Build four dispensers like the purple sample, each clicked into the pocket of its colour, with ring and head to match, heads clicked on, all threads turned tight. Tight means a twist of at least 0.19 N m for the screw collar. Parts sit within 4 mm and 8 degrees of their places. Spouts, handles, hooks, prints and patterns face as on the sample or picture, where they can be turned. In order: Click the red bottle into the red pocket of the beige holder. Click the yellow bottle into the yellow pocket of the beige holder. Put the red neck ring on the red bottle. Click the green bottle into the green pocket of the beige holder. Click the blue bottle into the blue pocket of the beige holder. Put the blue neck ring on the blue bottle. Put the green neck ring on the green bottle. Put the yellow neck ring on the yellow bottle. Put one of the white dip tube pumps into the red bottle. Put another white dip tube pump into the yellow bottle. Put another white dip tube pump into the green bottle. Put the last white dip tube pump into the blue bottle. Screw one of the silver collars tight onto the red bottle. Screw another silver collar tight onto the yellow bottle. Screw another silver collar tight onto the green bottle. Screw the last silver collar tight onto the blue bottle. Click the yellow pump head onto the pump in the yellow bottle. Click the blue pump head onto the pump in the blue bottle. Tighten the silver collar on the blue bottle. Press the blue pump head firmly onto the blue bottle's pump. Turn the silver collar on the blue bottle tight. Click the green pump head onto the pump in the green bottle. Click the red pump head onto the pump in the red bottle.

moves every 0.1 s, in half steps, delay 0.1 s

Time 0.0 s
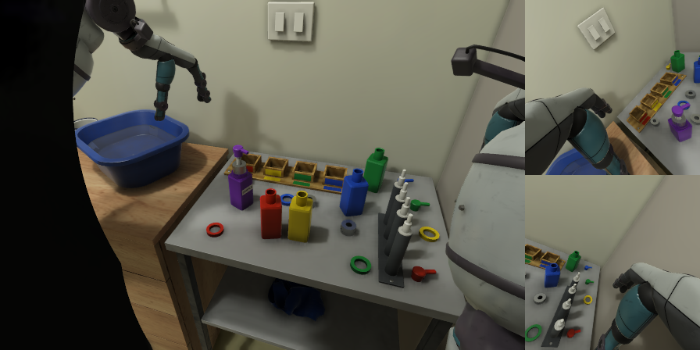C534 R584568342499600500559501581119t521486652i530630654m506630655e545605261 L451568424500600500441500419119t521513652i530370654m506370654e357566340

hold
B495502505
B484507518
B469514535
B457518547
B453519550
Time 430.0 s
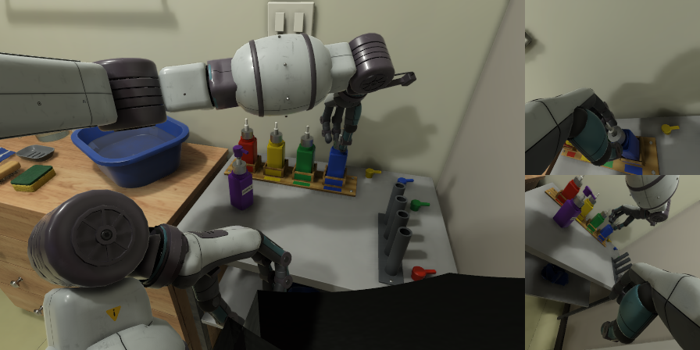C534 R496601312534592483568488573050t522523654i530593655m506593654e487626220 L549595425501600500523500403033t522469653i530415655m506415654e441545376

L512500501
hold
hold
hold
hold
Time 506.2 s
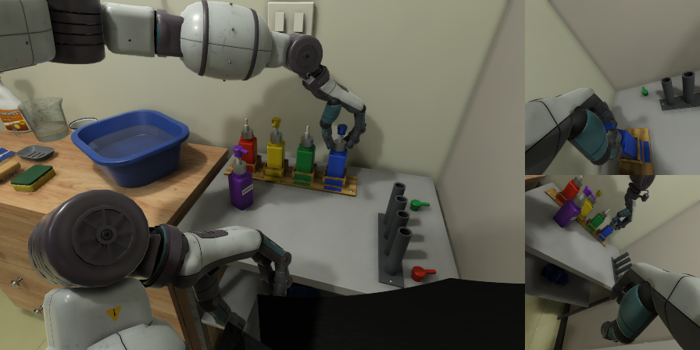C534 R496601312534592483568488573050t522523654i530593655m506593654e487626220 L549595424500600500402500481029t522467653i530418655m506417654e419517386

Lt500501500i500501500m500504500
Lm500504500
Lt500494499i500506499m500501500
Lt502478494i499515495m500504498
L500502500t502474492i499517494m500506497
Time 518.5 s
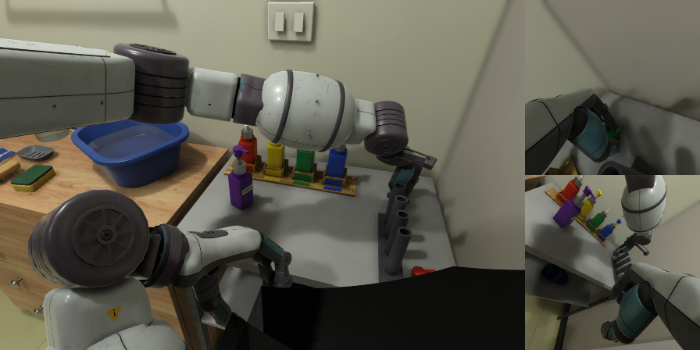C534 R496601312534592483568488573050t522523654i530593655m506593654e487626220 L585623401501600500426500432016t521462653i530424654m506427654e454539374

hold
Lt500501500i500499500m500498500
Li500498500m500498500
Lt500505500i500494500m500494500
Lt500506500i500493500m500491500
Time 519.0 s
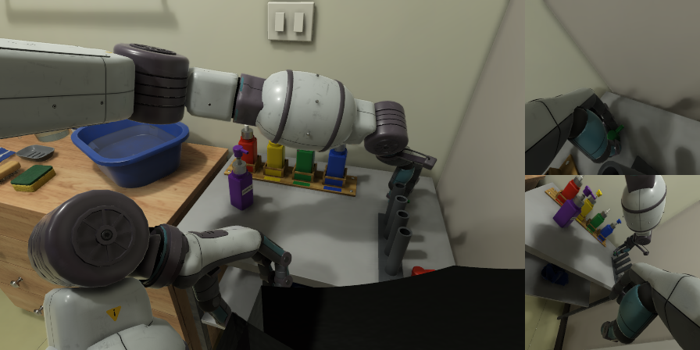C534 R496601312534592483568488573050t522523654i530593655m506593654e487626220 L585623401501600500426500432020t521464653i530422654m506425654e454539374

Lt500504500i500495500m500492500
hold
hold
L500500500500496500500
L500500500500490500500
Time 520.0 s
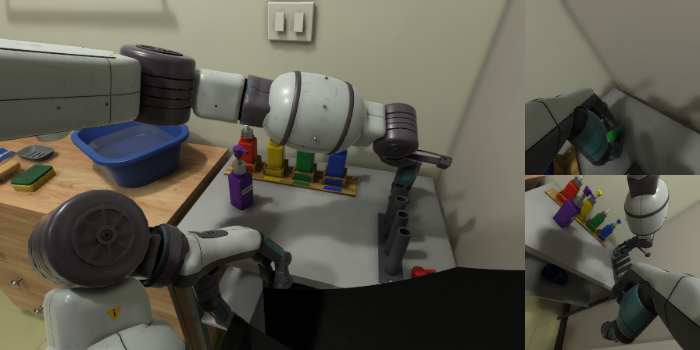C534 R496601312534592483568488573050t522523654i530593655m506593654e487626220 L585623401501600500445500416032t521469653i530416654m506416654e458540372

L500500500501466502500e531498485
L499502498501468502500
L500500500501472502500
L501500497499480503500
L500500500500488500500
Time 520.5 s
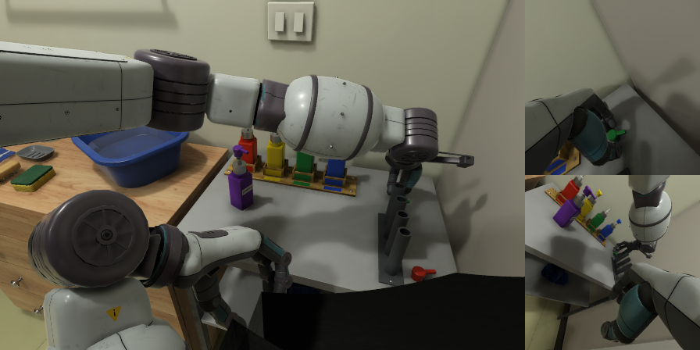C534 R496601312534592483568488573050t522523654i530593655m506593654e487626220 L585623401500600499469499405032t521469653i530416654m506416654e464541368

L500500500500494500500
hold
hold
hold
Lt500498500i500501500m500501500
L501502502503500501500t501496500
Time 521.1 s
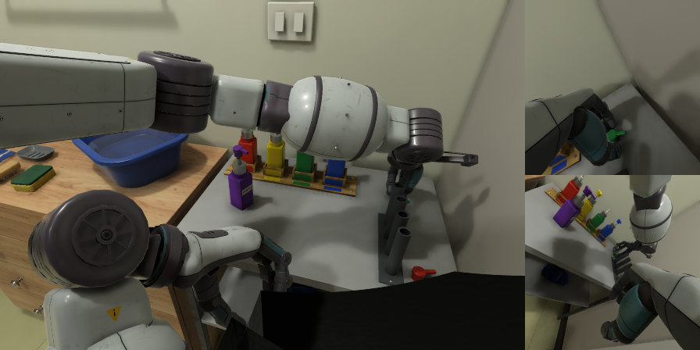C534 R496601312534592483568488573050t522523654i530593655m506593654e487626220 L585623401500600499471499404032t521469653i530416654m506416654e465541368

Lt501492499i500503500m500502500
Lt500499500i500499500m501500500
Li500501500m500501500
hold
Lt500499500m500501500
Lt500496500i500504500m500504500
Li500504500m500505500
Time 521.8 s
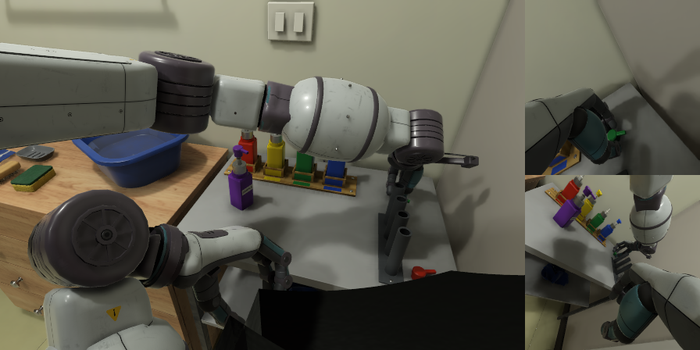C534 R496601312534592483568488573050t522523654i530593655m506593654e487626220 L585623401499600501471500404026t522465653i530418654m506418654e465541367

Lt500496500i500504500
Lt500496500i500505500m500505500
Lt500501500i501500500m500505500
Li500499500m500505500
Lm500505500
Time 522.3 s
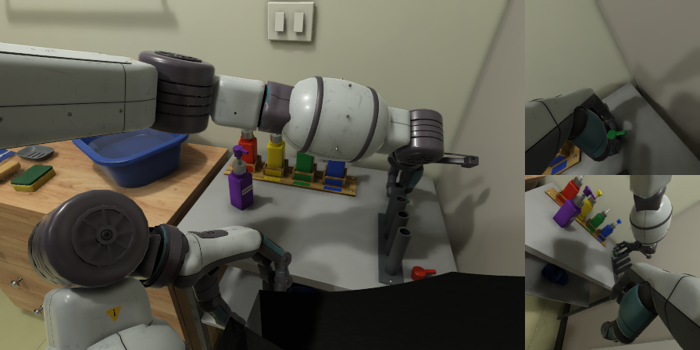C534 R496601312534592483568488573050t522523654i530593655m506593654e487626220 L585623401499600501471500404018t521462653i530422655m506425654e465541367

Lt500495499i500503499m500500499
Lt500490498i500506499
Lt500491498
L500498500m500502499
L500486500500502500500t501492498i500506498m500503499
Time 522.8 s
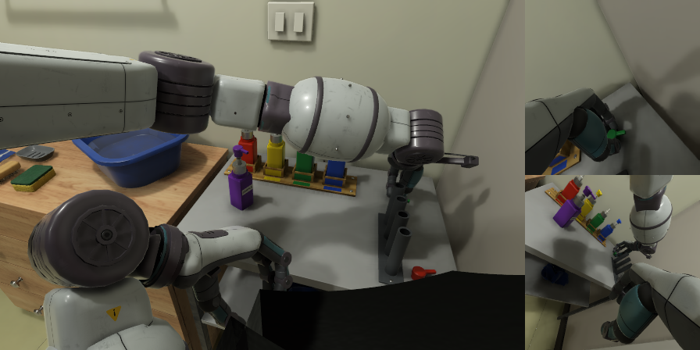C534 R496601312534592483568488573050t522523654i530593655m506593654e487626220 L585623401499600501471500404016t521460653i530423655m506425654e465541367

L498466501500506500500m500504499
L493436499500514500500e474462525
L487416495500524500500e457448536
L476402496500532500500t501491498i499506498e437444541
L464402495498538501500t501490497i499507498e425446542
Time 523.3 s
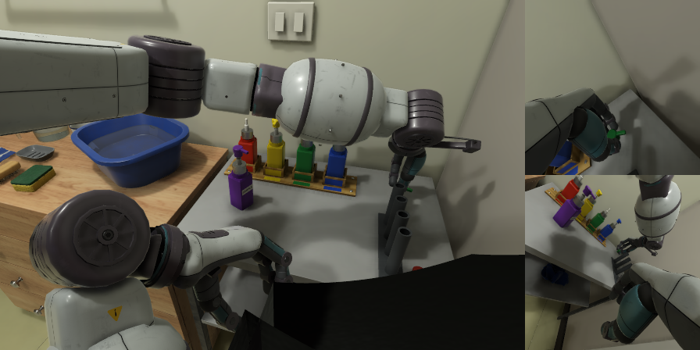C534 R496601312534592483568488573050t522523654i530593655m506593654e487626220 L584609400500600501460501409015t521460653i530423654m505426654e457532374

L452410496498540501500t501488497i499508498e413448541
L442422499498540501500e410454538
L436434504497540499500e405460532
L433444508497540499500e405466528
L430450516499540498500e404470521
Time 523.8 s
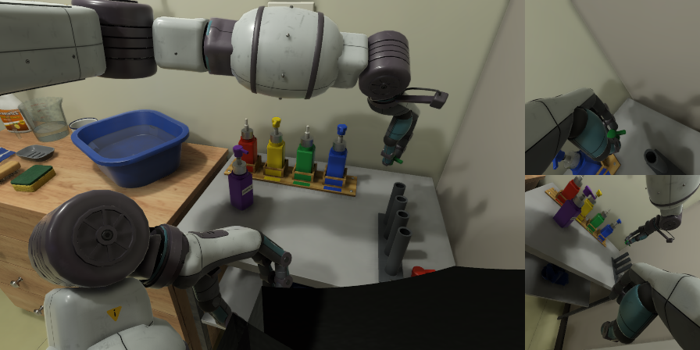C534 R496601312534592483568488573050t522523654i530593655m506593654e487626220 L572590400499600501433501426015t521460653i530423655m505426654e439522382

L427458519498540501500
L425460529498540501500
L425468533498540501500
L424476540498540501500e418488505
L423478548498542501500e426490502
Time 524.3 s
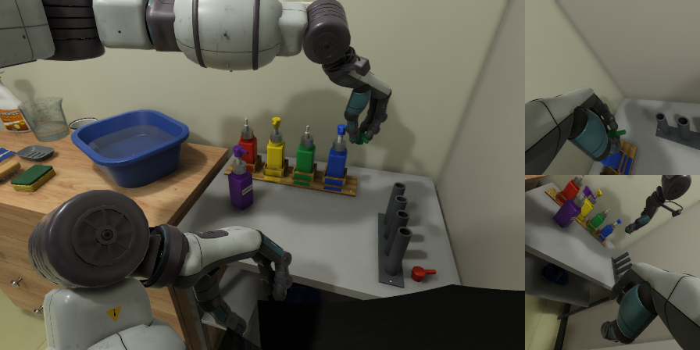C534 R496601312534592483568488573050t522523654i530593655m506593654e487626220 L553579405500600502411501454015t521460653i530423655m505426654e416516386

L423482557498540501500e433500499
L425484566499540498500e445510497
L431496575497536499500e463518496
L441504577498532501500e483522497
L462512565498524501500e498522496
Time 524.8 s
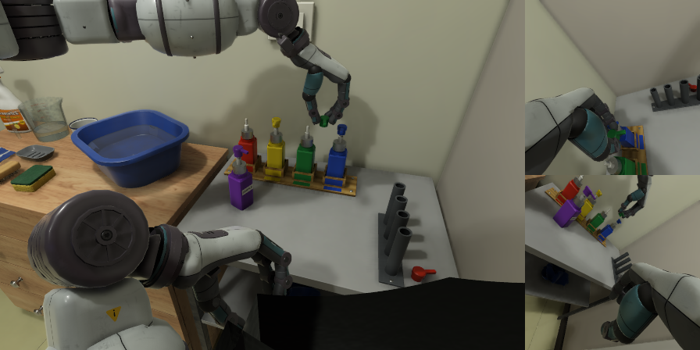C534 R495601312534592483568488573050t522523654i530593655m506593654e487626220 L534575420501600501401501487015t521460653i530423655m505426654e400517386

L478520546500516500500e509516500
L491516524500508500500e509512500
L497510508
L500504500501500502500t501491498
Lt500493498i500507498m501502499
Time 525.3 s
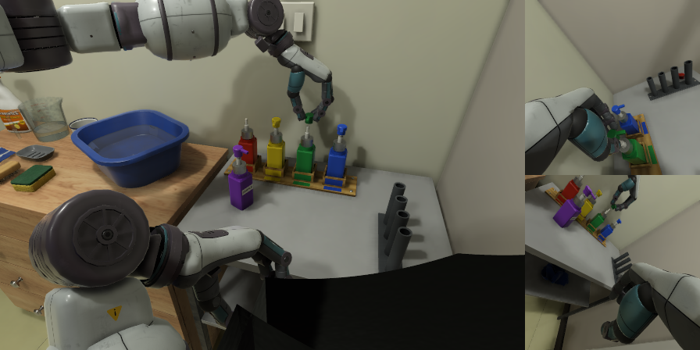C534 R496601312534592483568488573050t522523654i530593655m506593654e487626220 L529579430501600500400501500015t521460653i530423655m505426654e401521385

L502500499
Li500506498
hold
hold
L498504501496500497500
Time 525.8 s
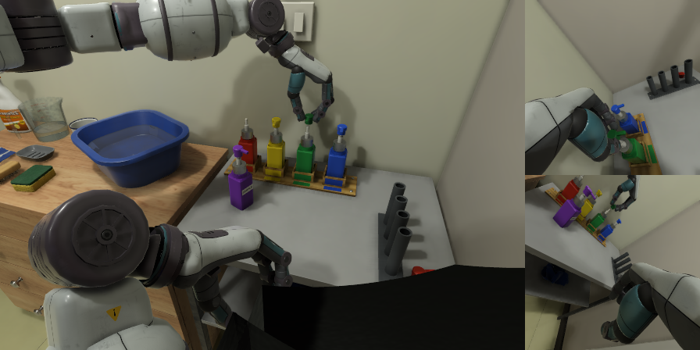C534 R496601312534592483568488573050t522523654i530593655m506593654e487626220 L529579430500600501400500500015t521461653i530424654m506426654e401521385

L496510502495498494500
L497518504
L498520501
L500516500
L502512499
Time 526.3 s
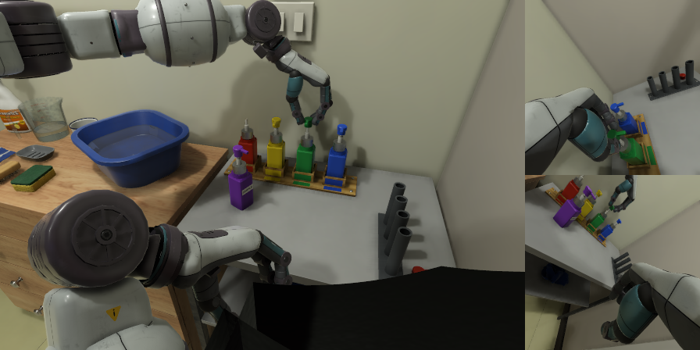C534 R495601312534592483568488573050t522523654i530593655m506593654e487626220 L528581430503600498400503499015t521461653i530424654m506426654e400524385

Lt502490497i499506498
L500510500t502489497i499507498m500503499
Lt502487497i500508498
hold
Lt502484496i500511497m500504499
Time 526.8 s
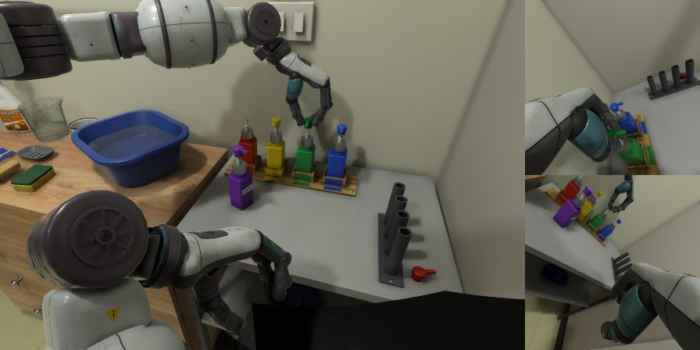C534 R495601312534592483568488573050t522523654i530593655m506593654e487626220 L528582430503600499400503499015t521460653i530424654m506426654e400524385

Lt503473490i499519493m500508497
L501510502t505464485i499525490m500511496
L501512502t505463484m501511495
Li499525489m501511495
L500514500i498526489
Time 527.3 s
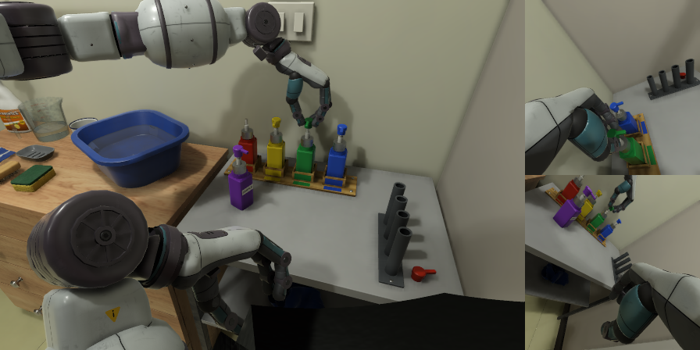C534 R495601312534592483568488573050t522523654i530593655m506593654e487626220 L528582430503600499400503499012t522458652i532424654m506428654e400524385

L500516500
L500520500
L500518500
hold
hold
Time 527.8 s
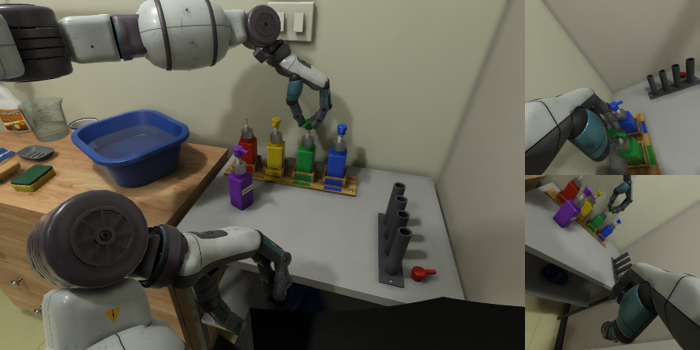C534 R495601312534592483568488573050t522523654i530593655m506593654e487626220 L528583430503600499400503499010t519457652i535426654m506427654e400525385

Lt507465485i494522491m501512495
hold
hold
hold
L500518500498486501500
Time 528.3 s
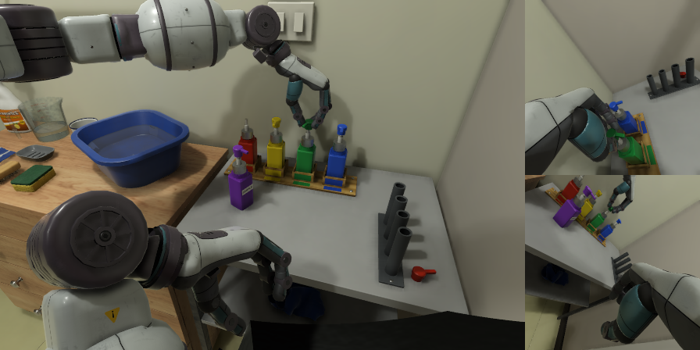C534 R495601312534592483568488573050t522523654i530593655m506593654e487626220 L528583430503600499400503499011t517457652i532425654m505427654e400525385

L500522500498472501500e482488500
L500522500498476501500
hold
hold
hold
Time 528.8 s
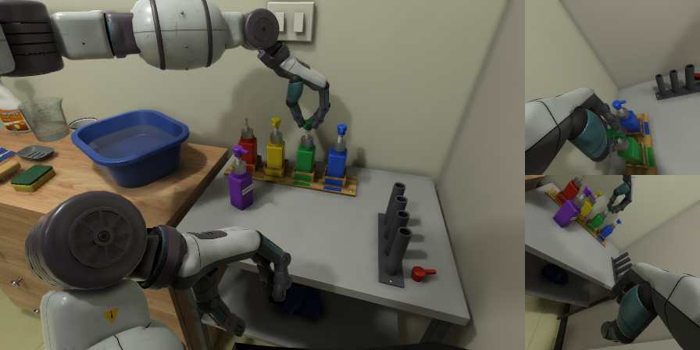C534 R495601312534592483568488573050t522523654i530593655m506593654e487626220 L528583430504600499401504485011t517457652i532425654m505427654e398523385

L498522501499484503500
L496526502499472503500
L498526501500478500500
hold
hold
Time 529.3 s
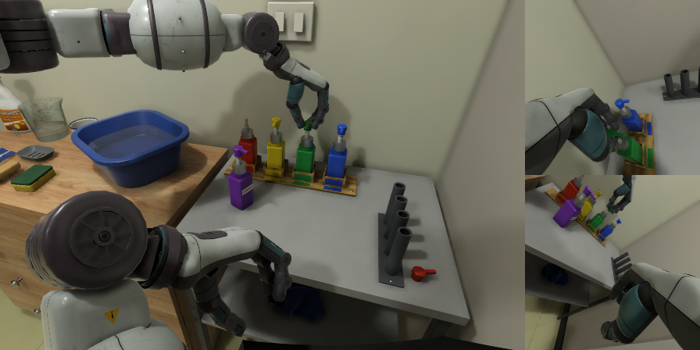C534 R495601312534592483568488573050t522523654i530593655m506593654e487626220 L528584430504600500404504472011t517457652i532425654m505427654e395521385

L499518503499498503500
hold
hold
L496522502
L496526502
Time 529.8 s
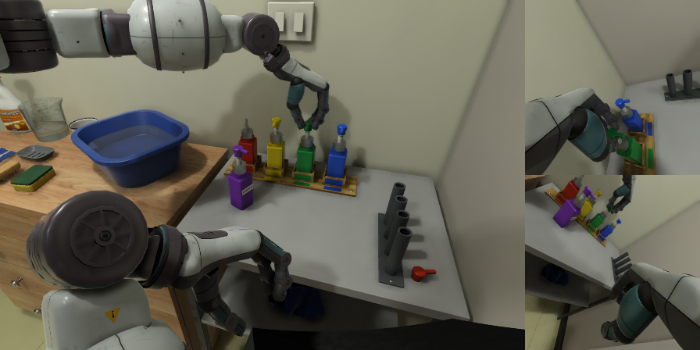C534 R495601312534592483568488573050t522523654i530593655m506593654e487626220 L528584430504600500404504472011t517457652i532425654m505427654e396521385

hold
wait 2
L498530501
L498534501
hold
hold
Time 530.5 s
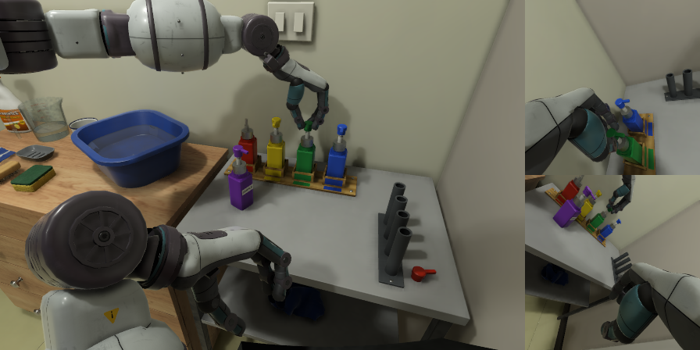C534 R495601312534592483568488573050t522523654i530593655m506593654e487626220 L528585430504600500404504472011t517457652i532425654m505427654e395521385

hold
L499528503
L499520503
L499514503
L499510503
L501508502
hold
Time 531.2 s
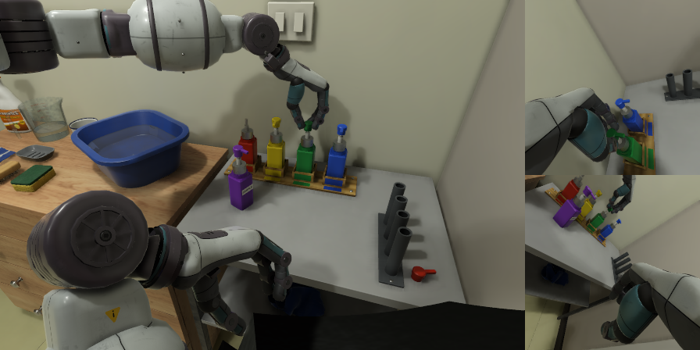C534 R496601312534592483568488573050t522523654i530593655m506593654e487626220 L528584430504600500404503472011t517457652i532425654m505426654e396521385

hold
L498510501
hold
L498514501
L498520501
L498524501e500502500
L498528501
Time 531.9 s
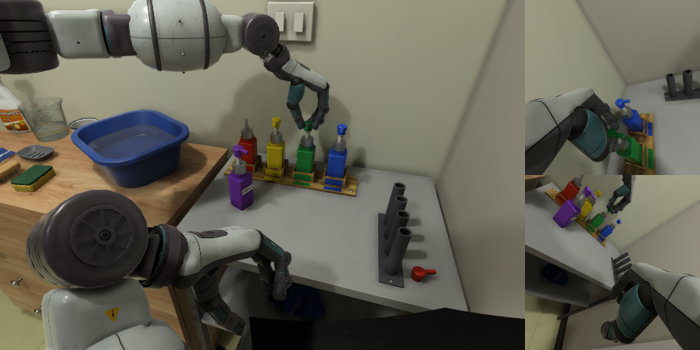C534 R495601312534592483568488573050t522523654i530593655m506593654e487626220 L528584430504600500404504472011t517457652i532425654m505426654e396522385

L498534501
L496538502
hold
hold
hold
L497542504
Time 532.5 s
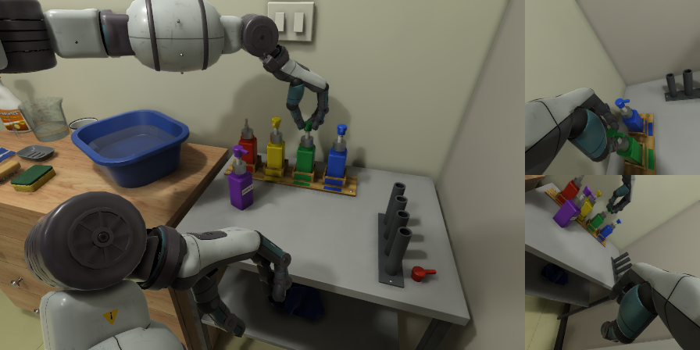C534 R495601312534592483568488573050t522523654i530593655m506593654e487626220 L528585430505600500404504471011t517457652i532425654m505427654e395521385

L497546504
hold
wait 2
L496546502
hold
hold
